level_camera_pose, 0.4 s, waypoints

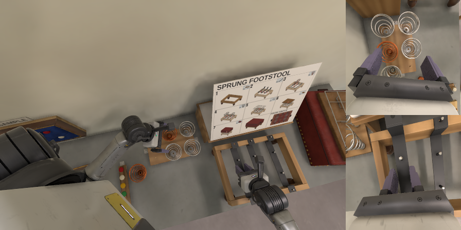R 302 727 17, -12 82 55, 98 0 20, 29. L -35 674 140, 57 82 -3, -6 0 -100, 94. Base. Camera 874, 0 94 35, 100 0 0
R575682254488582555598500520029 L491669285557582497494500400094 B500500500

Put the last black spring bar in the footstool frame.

R575690255488582555598500520001 L491668285
